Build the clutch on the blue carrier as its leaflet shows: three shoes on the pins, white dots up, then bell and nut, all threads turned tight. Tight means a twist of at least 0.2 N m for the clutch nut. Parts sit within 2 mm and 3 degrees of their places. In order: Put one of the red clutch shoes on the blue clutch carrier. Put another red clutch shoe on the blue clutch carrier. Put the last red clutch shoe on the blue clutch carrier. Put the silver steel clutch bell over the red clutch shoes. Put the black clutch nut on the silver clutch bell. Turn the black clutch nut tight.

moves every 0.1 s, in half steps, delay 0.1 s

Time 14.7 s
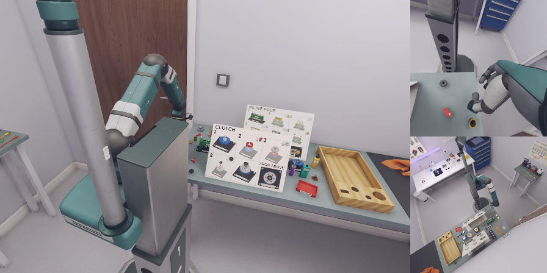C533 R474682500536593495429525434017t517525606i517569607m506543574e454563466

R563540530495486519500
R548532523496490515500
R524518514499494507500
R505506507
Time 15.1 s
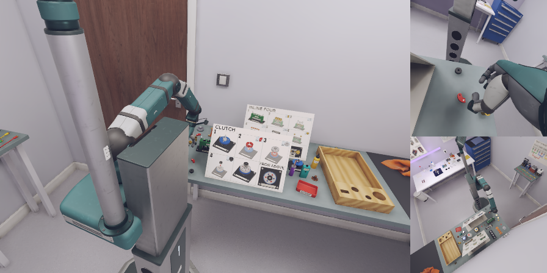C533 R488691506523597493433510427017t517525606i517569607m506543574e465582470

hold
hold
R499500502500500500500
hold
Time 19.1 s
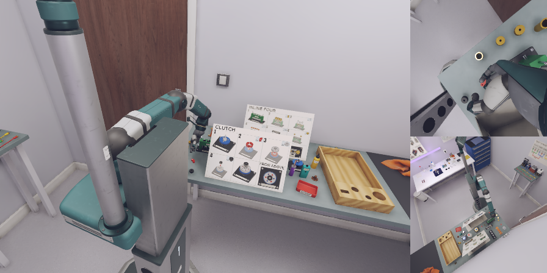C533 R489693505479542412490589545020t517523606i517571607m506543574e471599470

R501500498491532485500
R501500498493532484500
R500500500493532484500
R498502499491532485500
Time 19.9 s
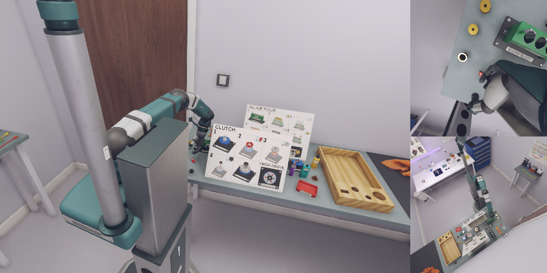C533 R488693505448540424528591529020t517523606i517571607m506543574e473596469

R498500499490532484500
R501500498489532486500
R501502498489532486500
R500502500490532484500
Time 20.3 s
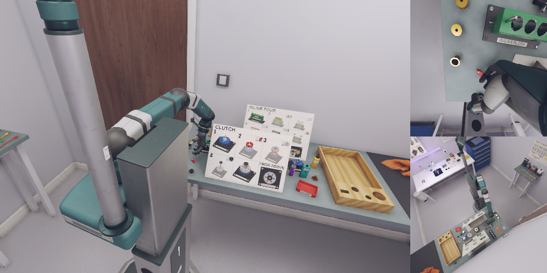C533 R488694505435541436544589513020t517523606i517571607m506543574e474595468

R498500499490532484500
R498500499490532484500
R498502499490532484500
R500502500490532484500
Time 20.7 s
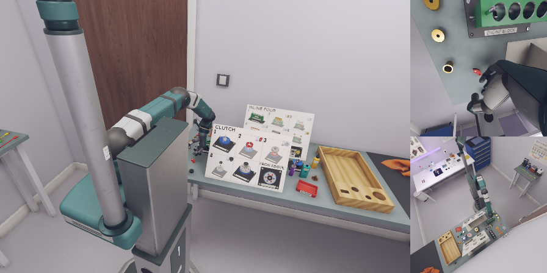C533 R488694505426545450555583494020t517523606i517571607m506543574e475593468

R500502500489532486500
R498502499489532486500
R498504499490532484500
R498502499490530484500
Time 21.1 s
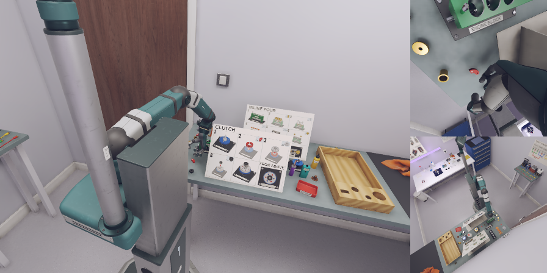C533 R487695505421550465560575473020t517523606i517571607m506543574e475591467

R498502499487530484500
R500502500487532484500
R500504500487532484500
R498504499488530483500
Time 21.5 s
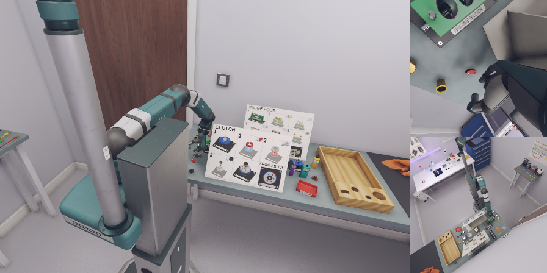C533 R487696506421557479559564452020t517523606i517571607m506543574e475590467

R497504500488530483500
R497502500487530484500
R498504499487530484500
R500506500487530484500
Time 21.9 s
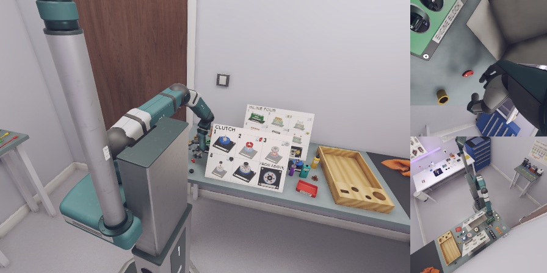C533 R487697506425566492553552433020t517523606i517571607m506543574e474589467

R500504500485530483500
R500504500487530482500
R500506500487530482500
R498506499485530483500
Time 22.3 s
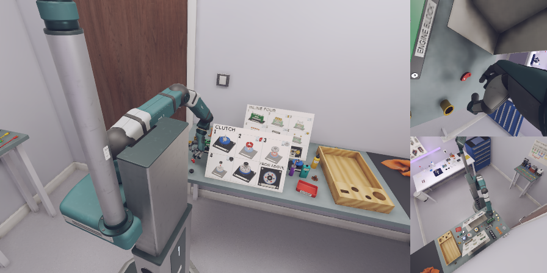C533 R488698506434575502541538417020t517523606i517571607m506543574e474590468

R498506499485530483500
R500506500487530482500
R501506498487530482500
R501508498485528483500
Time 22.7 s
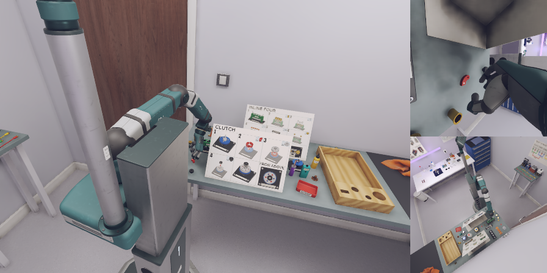C533 R489700506447585508522522405020t517523606i517571607m506543574e473591469

R500508500485528483500
R500510500487528482500
R500510500485528480500
R501510498484528482500
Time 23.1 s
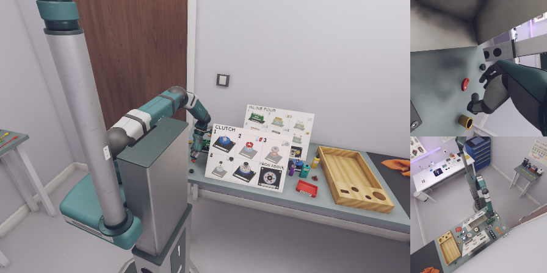C533 R489702506459591508505512401020t517523606i517571607m506543574e472594469

R501510498484528482500
R503512500485528480500
R503514500485528480500
R503516500485528480500
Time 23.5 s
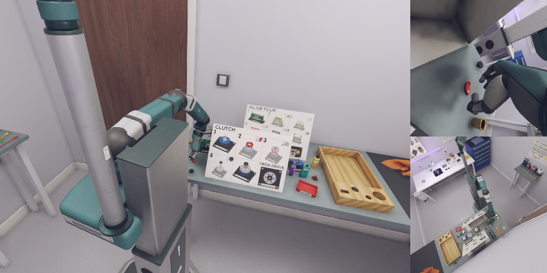C533 R490705506474597504484500401020t517523606i517571607m506543574e471599470

R501512498489522486500
R500506500495510493500
hold
hold
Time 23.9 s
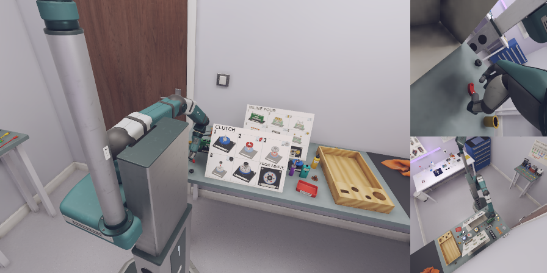C533 R491707506485599499469495405020t517523606i517571607m506543574e471604471

hold
R501512498497506495500
R501526498493512492500
R501528498495508493500
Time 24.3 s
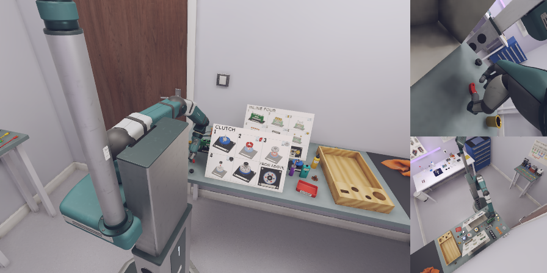C533 R491709505488599498466494406020t517523606i517571607m506543574e471605471

R500522500
R500512500
R500504500500500500500
hold
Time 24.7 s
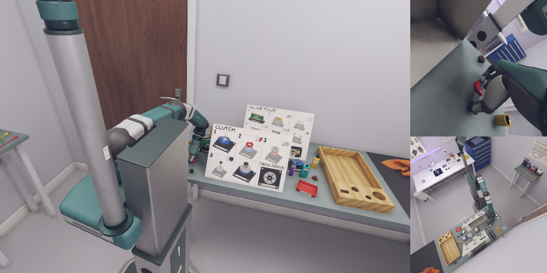C533 R491713505489599497464493407019t517523606i517571607m506543574e470611471

Rt500505500i500496500
hold
Ri500496500
Ri500496501
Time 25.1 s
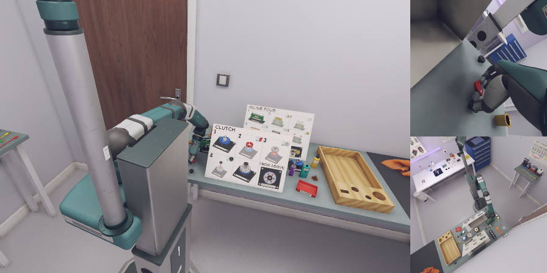C533 R491713505489599497464493407014t517527606i517568607m506543574e470611471

Ri501496501
Rt500497500i501495500
Ri501494500
Ri500495500
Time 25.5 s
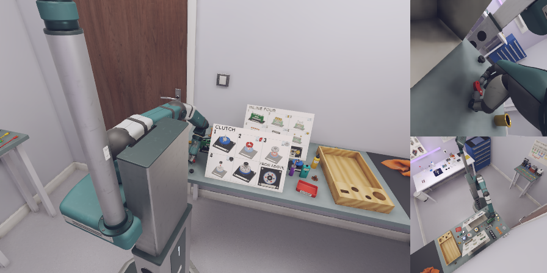C533 R491713505489599497464493407011t517526606i518562608m506543574e470611471

Rt500498501i500495500
Ri500495500
Ri501495500
Ri501495500
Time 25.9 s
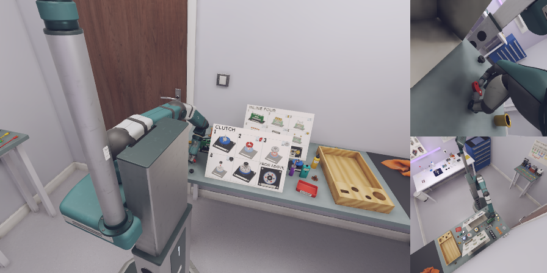C533 R491713505489599497464493407009t517525606i519556608m506543574e470611471

Ri501495499
Rt500503499i500497498m500500499
Rt501507499i501495497m500500497
Rt501510498i501494496
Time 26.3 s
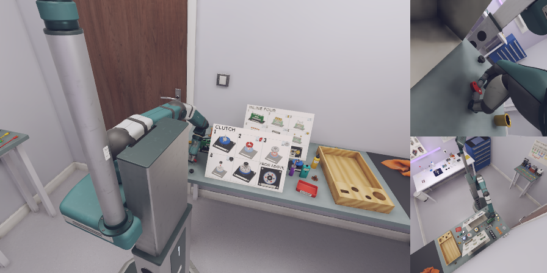C533 R491713505489599497464493407005t517528606i519553607m506543573e470611471

R500496500t501507498i501493496m500500497
R500492500t501507497i502490494m500500497
R500482500t500505496m500500497
R498472499m500500497
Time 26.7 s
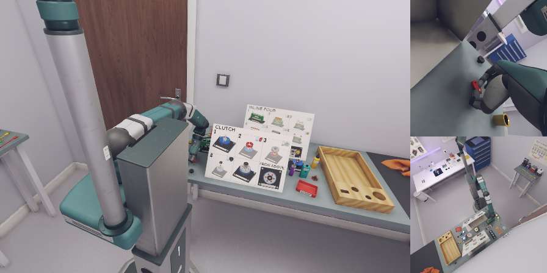C533 R491711505489599497464493407003t518531607i519555609m506544569e471609471

R500474500
R500486500m500500497
hold
Rm500500497
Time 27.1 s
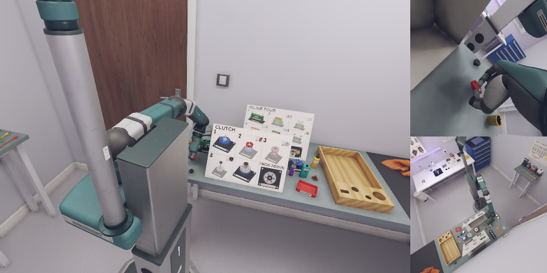C533 R491708505489599497464493407003t518531607i519555609m506544566e471605471

hold
R500494503506496502500
R501484511516486505500t499504496m500501499
R502474517524478509500
R503470518524474509500
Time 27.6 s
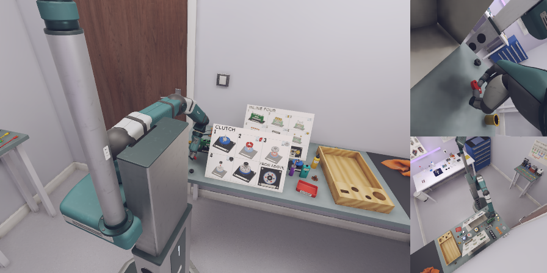C533 R491706507488599502468498405003t518531607i519555609m506544564e471601471

R503472518524474509500
R503472518525474507500
R503472518525474504500
R503472518525472504500
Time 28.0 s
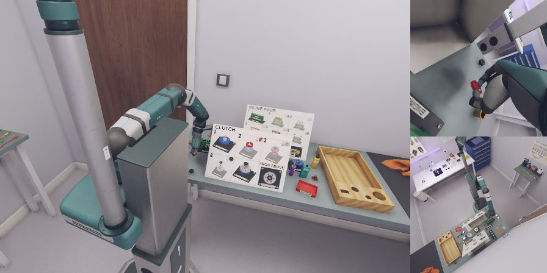C533 R492700511479596517487514402003t518531607i519555609m506545563e470589470

R502476517522472505500
R503476515522472502500
R503476515522472502500
R503478515522470502500
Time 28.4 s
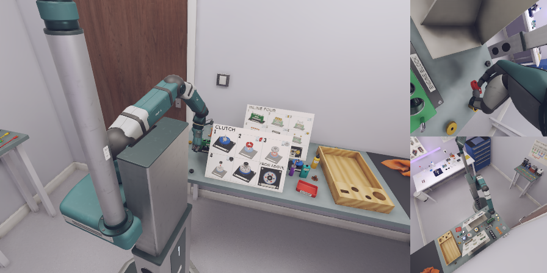C533 R492694516472592528507531405003t518531607i519555609m506545563e469579467

R502480514521470499500
R503480513521470499500
R503480513520470498500
R503482513520470498500
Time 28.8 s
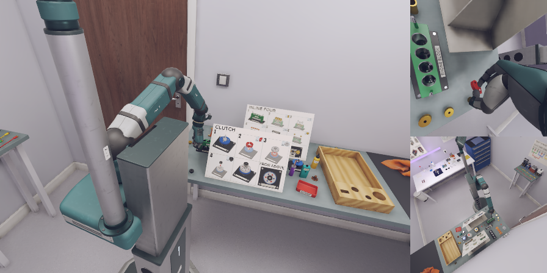C533 R492690519464586535528546416003t518531607i519555609m506545563e468572465

R504484511519470495500
R502484510519470495500t498504496
R502484510518470494500
R502486510516470493500
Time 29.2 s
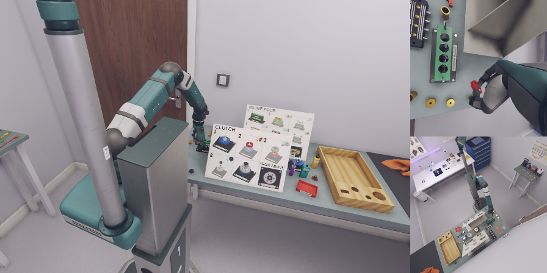C533 R493686522458582538547556432003t518531607i519555609m506545563e467566462

R502486510516470493500
R502486510518468491500
R502486510516468490500
R501488508514470489500
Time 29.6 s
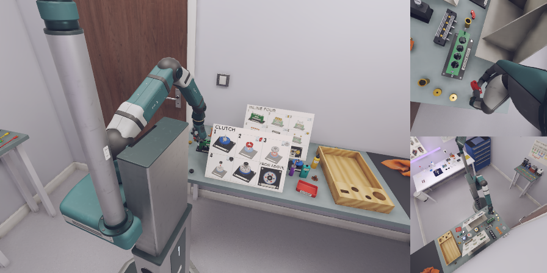C533 R493683524453580538565560453003t517531607i519555609m506545563e466561459

R502486510514470489500
R501488508513470487500
R501488508514470486500
R501488508514470486500
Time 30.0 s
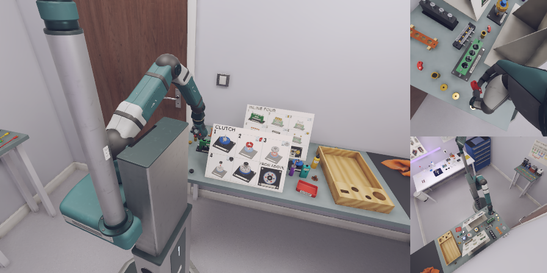C533 R494680526451580535579557480003t517531607i519555609m506545563e465557457

R502486510513468484500
R502486510511470483500
R502488510511470483500
R501488511511470483500
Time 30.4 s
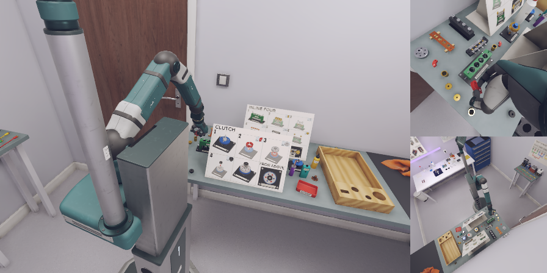C533 R494677528453583531588548505003t517531607i519555609m506545563e464554455

R500486510509472482500
R502484510511472480500
R502484510509472479500
R501486511509472479500
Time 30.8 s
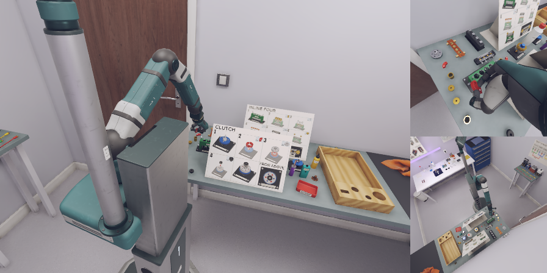C533 R495674530458586528590536525003t517531607i519555609m506545563e464553454

R500484513509472479500
R500484513508472478500
R502482514509474476500
R502482514509474476500
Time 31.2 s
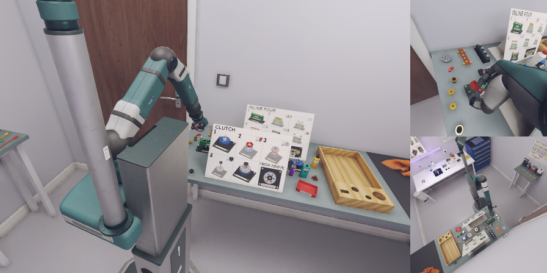C533 R496671532467591525587519546003t517531607i519555609m506545563e463551453

R502480514507474475500
R502478517507476475500t498504497i503488492
R502478517507476475500
R501476518506476474500
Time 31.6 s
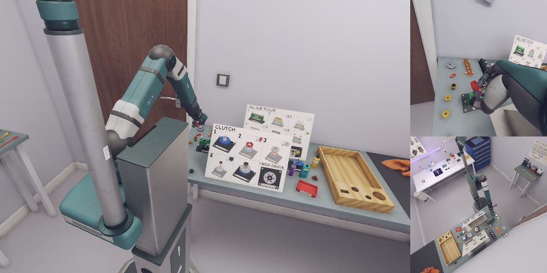C533 R497666536482595526576497565003t517531607i518555609m506545563e461549452

R501474518506476474500
R502474520505478471500
R502472522505478471500t498502497i502489493m500501499
R501470524505478471500t499500498i502492495
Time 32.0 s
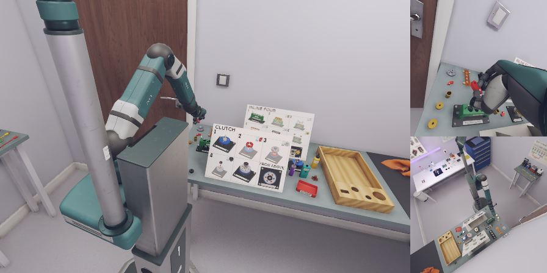C533 R498661540495596527563482575003t516531607i518555609m506545563e460548452

R501466524505480471500i500493496
R501462527505480471500t501500498m500500501
R502470522503486477500i500494496
Rm500499501
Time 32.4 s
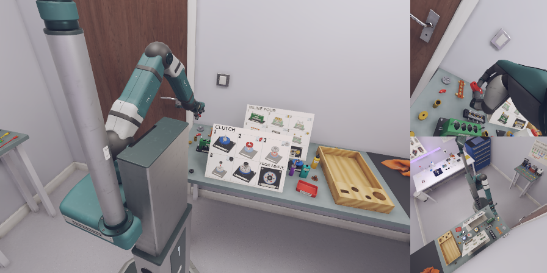C533 R499654546512594531544467583005t515529607i519554608m506545563e458547452

R499498502501498498500
hold
hold
R500500500500500500500 B499500500
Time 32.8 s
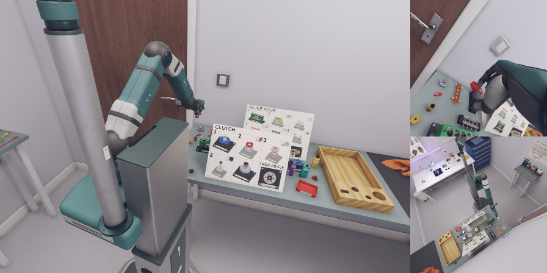C533 R499652547515593532540464584005t516529606i519553608m506545563e458547452

B496500501
B491500502
B486500503
B481500504
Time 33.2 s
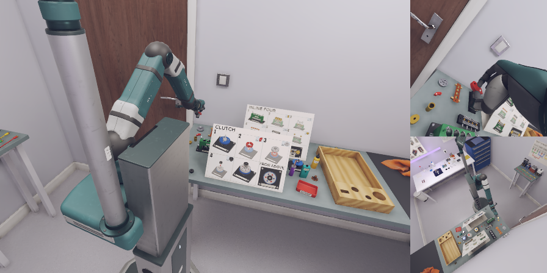C533 R500652546515593532540464584005t516529606i519553608m506545563e460547451

B476500505
B472500506
B468500507
B463500508
